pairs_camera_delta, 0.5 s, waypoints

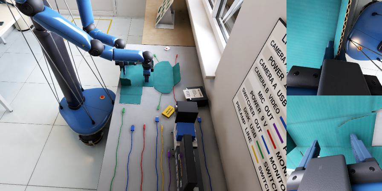R 28 -144 1383, 1 45 89, -6 89 -45, 74. L -152 -176 1427, 4 80 60, -100 -1 8, 7. Base. Camera 1720, 1 -66 -75

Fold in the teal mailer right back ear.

R: position x=+0 y=+3 z=-55 rotation rx=-4.1 ry=-9.7 rz=-17.7 grip=+13 | L: position x=-1 y=+4 z=+6 rotation rx=-0.3 ry=+0.0 rz=+1.0 grip=-7 | base forward=+0 left=+0 turn_left=+0.0
